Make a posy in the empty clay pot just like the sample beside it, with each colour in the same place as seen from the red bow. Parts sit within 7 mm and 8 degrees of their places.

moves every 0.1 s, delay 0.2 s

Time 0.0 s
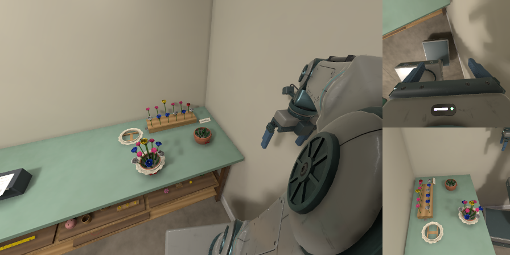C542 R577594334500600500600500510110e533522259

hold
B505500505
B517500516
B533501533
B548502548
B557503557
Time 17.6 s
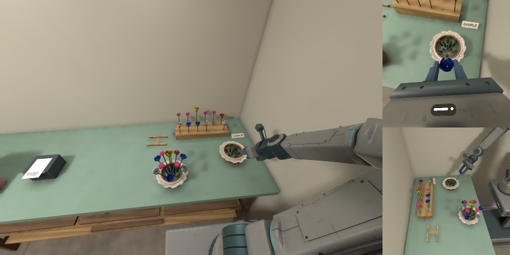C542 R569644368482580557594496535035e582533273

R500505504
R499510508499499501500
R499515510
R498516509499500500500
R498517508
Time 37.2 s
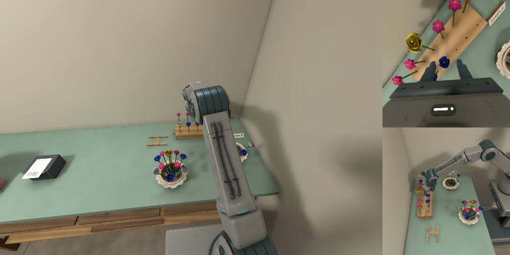C542 R514650435522594527578500437052e515558340

R499525502
R499531502
R499525501
R500514500
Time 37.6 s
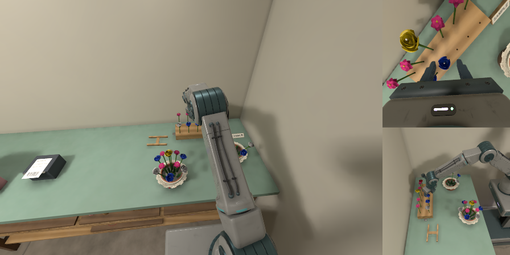C542 R514656436522594526578500437052e515560342

hold
hold
R500499500500500500481
hold
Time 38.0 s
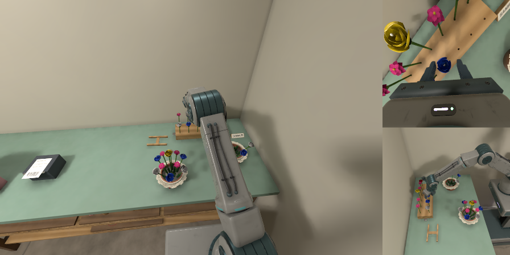C542 R514661436522594526578500437052e514563344

hold
hold
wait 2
R500481500500500500494
R502464498
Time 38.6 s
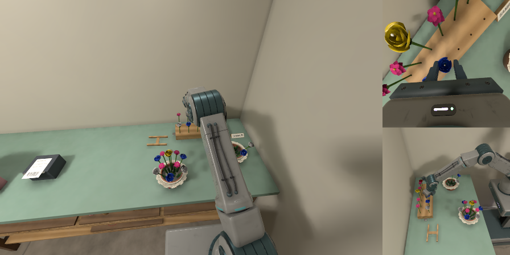C542 R514661436522594526578500437036e514563344

R516459492498500503500e520476487
R533471485496500505500e532476488
R548483480494500506500
R553490477493500507500
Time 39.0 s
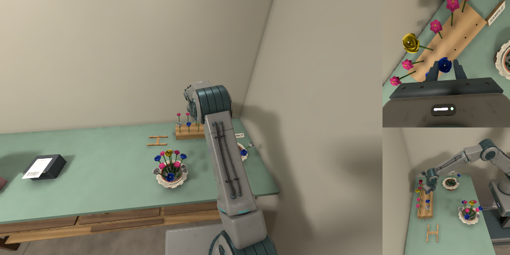C542 R518649434520595525578500437035e517558340

R555494475492500507500
R555495476492500507500
R554495475492500507500
R553495475492500507500
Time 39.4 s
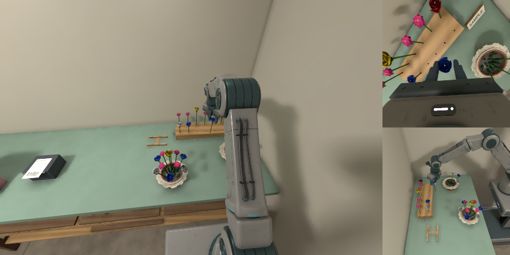C542 R538645425511598516578502437035e532550336

R555495475492500507500
R555495476492500507500
R555494476493500507500
R552495477493500507500
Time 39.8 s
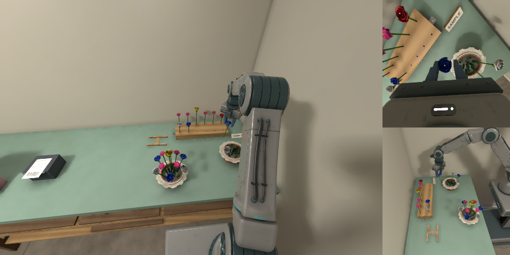C542 R560643415501600506578503437035e546547333

R540503482494500506500
R525511488
R510510495498500501500
R503504498
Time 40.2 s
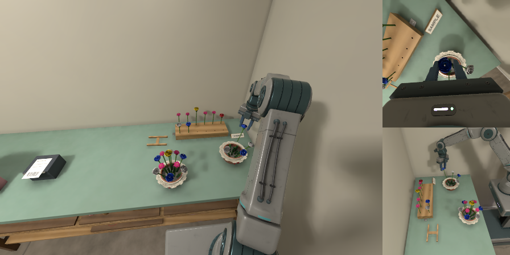C542 R578642407492600497577504437035e558548331

hold
hold
hold
R498505498500500501500
R497511496500501502500
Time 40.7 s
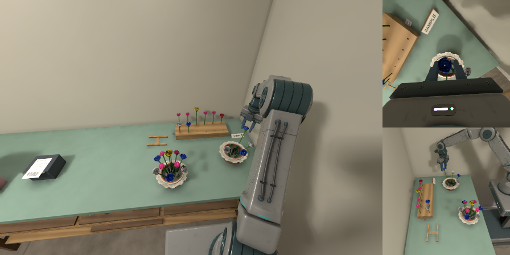C542 R580644406492600496577504437035e560550332

R495517494
R494518494
R493518494
R495517494
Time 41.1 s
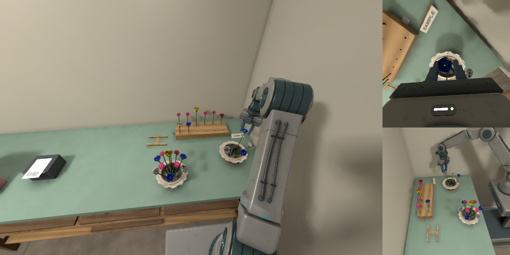C542 R578649405490599496577505436035e560550332

R497511496
hold
hold
R499501499500500500517
